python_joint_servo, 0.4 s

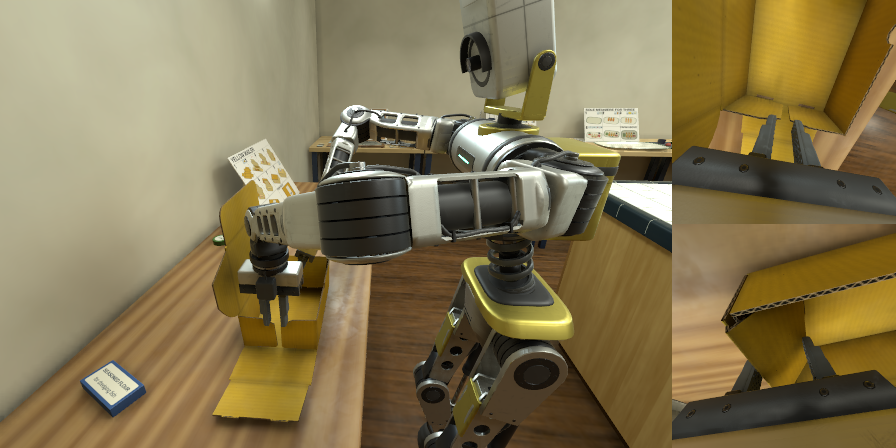R joints 98 19 -124 102 -116 56 -85, 476 -68 54, 39 1 -92, 0 100 0, 51. L joints 97 34 -115 92 -84 68 -34, 473 158 85, 1 -1 -100, -100 0 -1, 23. Torso joints 467. Base. Camera 302 670 517, 9 -91 -40, -100 -9 -1
right.servo_j([1.709, 0.337, -2.168, 1.779, -2.023, 0.983, -1.486])
right.gripper.move(0.051)
left.servo_j([1.694, 0.586, -2.006, 1.606, -1.475, 1.194, -0.592])
left.gripper.move(0.023)
torso.move(0.467)
base.move(0.000, 0.000, 0.000)

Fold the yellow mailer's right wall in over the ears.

right.servo_j([1.673, 0.356, -2.203, 1.779, -2.125, 0.962, -1.440])
right.gripper.move(0.021)
left.servo_j([1.673, 0.576, -2.015, 1.583, -1.479, 1.185, -0.601])
left.gripper.move(0.025)
torso.move(0.466)
